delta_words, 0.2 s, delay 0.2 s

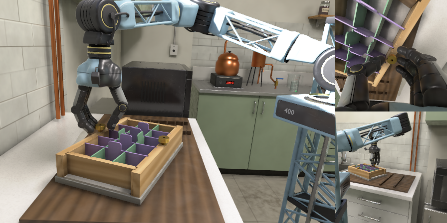R -173 218 648, 1 100 1, -99 1 -10, 30, tips 0 -28 176, 30 24 179, 0 25 179, -30 25 179. Camera 331, 2 26 96, 100 -6 0

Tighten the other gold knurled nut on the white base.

R down 1 near 2 cw 26 close 8t500504499i500496499m500496499r500496499
